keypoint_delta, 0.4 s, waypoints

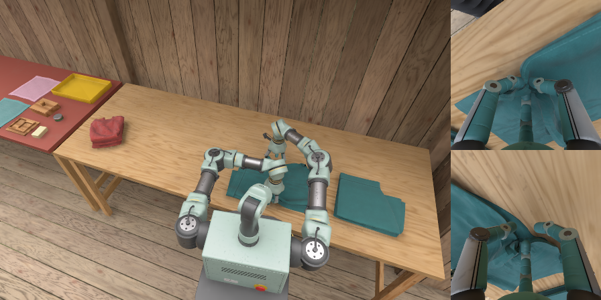R 238 1170 997, 2 100 4, 98 -2 18, 34, tips 0 -26 146, 21 12 146, -21 12 146. L 196 1198 767, 0 100 -1, -96 0 30, 5, tips 0 12 143, 7 -3 142, -10 -5 143. Base. Camera 1226, -2 74 67, 100 3 0

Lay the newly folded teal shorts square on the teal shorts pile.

R497532498499501496505499509t500500501i501501501m499501501 L500500500490500503510500497t500479487i476513481m527515479 B500500500
